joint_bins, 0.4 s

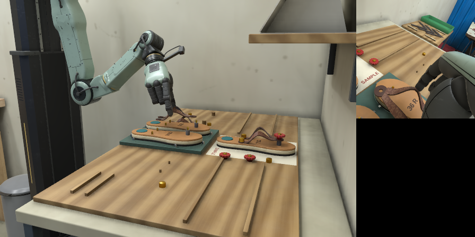R joints -21 3 127 -36 -100 66, 549 60 121, 27 12 -95, 56 -83 6, 46, tips 19 13 149, 20 102 150, 8 54 76, -13 51 67. Torso joints 667. Base. Camera 1212 -689 343, -63 74 -25, 76 65 0

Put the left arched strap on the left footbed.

90 134 114 100 99 193 68 128 128 128 128 128 128 128 128 128 128 128 128 128 128 128 128
